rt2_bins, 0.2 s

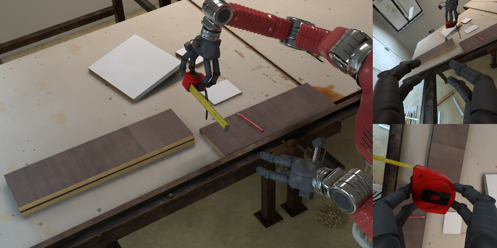R 338 -608 226, 35 -6 -93, 16 -98 12, 68, tips 20 -44 147, 18 40 147, -18 36 146, -18 -38 146. L 439 -60 335, 17 -94 -30, -83 3 -56, 52, tips 18 34 146, 18 -34 147, -18 -34 146, -18 34 147. Camera 1077 815 1365, -33 -70 -64, -86 50 -9

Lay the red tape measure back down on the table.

0 109 97 124 122 143 130 148 128 128 128 128 128 128 128 128 128 128 128 128 128 129 128 128 128 128 149 128 128 128 128 128 128 128 128 128 128 128 128
